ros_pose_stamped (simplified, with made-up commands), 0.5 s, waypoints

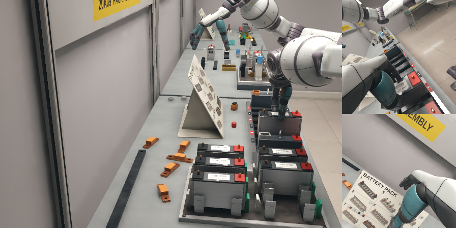R 781 -311 333, 0 0 -100, 100 0 0, 119, tips 21 -14 152, 30 130 154, 6 130 155. L 524 10 152, -1 0 -100, 7 100 0, 46, tips 22 -24 153, 29 -90 155, 5 -90 154. Base. Camera 814 1405 660, 8 -93 -35, -100 -8 0
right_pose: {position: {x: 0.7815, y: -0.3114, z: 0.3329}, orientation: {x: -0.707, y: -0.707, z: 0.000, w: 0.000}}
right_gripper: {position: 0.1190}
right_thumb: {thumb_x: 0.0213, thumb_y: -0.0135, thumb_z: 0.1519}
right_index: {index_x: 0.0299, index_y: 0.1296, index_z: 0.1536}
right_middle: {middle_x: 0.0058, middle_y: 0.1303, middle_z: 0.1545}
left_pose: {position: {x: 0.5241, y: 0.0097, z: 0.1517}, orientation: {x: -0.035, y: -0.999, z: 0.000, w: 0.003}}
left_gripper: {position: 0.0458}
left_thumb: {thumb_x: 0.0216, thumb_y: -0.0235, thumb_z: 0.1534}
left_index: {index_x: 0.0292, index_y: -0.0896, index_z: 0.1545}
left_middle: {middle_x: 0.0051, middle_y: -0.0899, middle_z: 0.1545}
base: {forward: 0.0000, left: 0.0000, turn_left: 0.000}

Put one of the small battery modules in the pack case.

right_pose: {position: {x: 0.7804, y: -0.3105, z: 0.3341}, orientation: {x: -0.707, y: -0.707, z: -0.001, w: 0.000}}
right_thumb: {thumb_x: 0.0213, thumb_y: -0.0134, thumb_z: 0.1520}
right_index: {index_x: 0.0300, index_y: 0.1295, index_z: 0.1536}
left_pose: {position: {x: 0.5230, y: 0.0088, z: 0.1309}, orientation: {x: -0.034, y: -0.999, z: 0.006, w: -0.001}}
left_gripper: {position: 0.0309}
left_thumb: {thumb_x: 0.0237, thumb_y: -0.0558, thumb_z: 0.1451}
left_index: {index_x: 0.0291, index_y: -0.0683, index_z: 0.1488}
left_middle: {middle_x: 0.0057, middle_y: -0.0778, middle_z: 0.1506}
base: {forward: 0.0000, left: 0.0001, turn_left: 0.000}
